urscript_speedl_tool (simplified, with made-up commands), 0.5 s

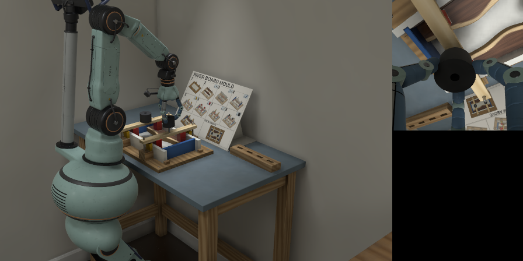R -119 756 2032, 1 100 1, 34 -1 94, 43, tips 0 -33 146, 23 14 145, -23 15 145. Base. Camera 931, 0 37 93, 100 0 0

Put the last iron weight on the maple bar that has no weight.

speedl(in_tool([0.002, 0.001, 0.004, 0.00, 0.01, 0.00]), a=5)
rq_move(205)
set_thumb([0.000, 0.000, 0.000])
set_index([0.002, -0.001, 0.002])
set_middle([-0.005, -0.001, 0.004])
set_base([0.000, 0.000, 0.000])
